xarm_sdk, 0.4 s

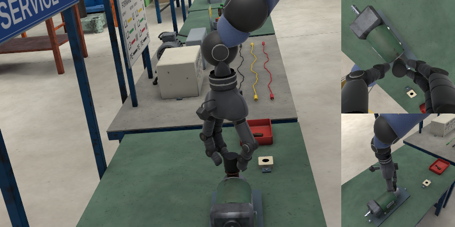R 807 46 145, 0 0 -100, 74 -67 0, 41, tips 0 -32 176, 15 31 178, -15 32 178. Base. Camera 732 1033 667, 19 -91 -37, -98 -14 -14
arm.set_servo_cartesian([806.6, 46.4, 145.3, 180.0, 0.3, 47.9])
arm.set_gripper_position(227)
arm.move_thumb(0.0, -32.1, 176.5)
arm.move_index(15.2, 30.6, 177.8)
arm.move_middle(-15.2, 31.6, 178.5)
base.move(0.0, 0.0, 0.0)

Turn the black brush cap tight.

arm.set_servo_cartesian([805.7, 44.2, 144.8, 180.2, 0.2, 84.8])
arm.set_gripper_position(226)
arm.move_thumb(0.0, -31.6, 176.4)
arm.move_index(15.2, 30.5, 177.7)
base.move(0.1, 0.1, 0.0)
